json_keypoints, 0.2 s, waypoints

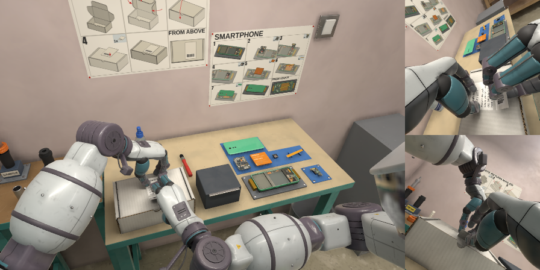R 630 169 108, 82 16 -56, 55 11 83, 18, tips 21 38 153, 30 76 155, 6 76 154. L 714 173 96, 6 -1 -100, -46 89 -3, 25, tips 21 -34 154, 30 -79 155, 6 -80 154. Base. Camera 123 214 712, 75 -25 -61, -31 -95 2
{"right": {"points": [531.6, 149.4, 174.9, 619.2, 166.5, 92.4, 639.9, 170.6, 124.0], "thumb": [21.3, 38.0, 153.4], "index": [30.4, 76.4, 154.9], "middle": [5.8, 76.3, 154.1]}, "left": {"points": [707.0, 173.9, 216.2, 703.4, 193.2, 95.7, 724.5, 153.0, 97.1], "thumb": [21.4, -33.6, 153.6], "index": [29.8, -79.3, 154.7], "middle": [6.0, -79.5, 154.5]}, "base": [0.0, 0.0, 0.000]}

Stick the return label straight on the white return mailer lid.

{"right": {"points": [524.8, 149.3, 176.1, 616.5, 167.2, 99.9, 628.7, 169.6, 118.4], "thumb": [20.6, 43.6, 152.3], "index": [30.4, 76.1, 154.9], "middle": [5.8, 76.4, 154.1]}, "left": {"points": [706.7, 175.4, 210.0, 703.0, 195.5, 89.3, 725.2, 152.8, 91.2], "thumb": [19.1, -30.1, 154.6], "index": [29.8, -79.6, 154.7], "middle": [6.0, -79.3, 154.8]}}
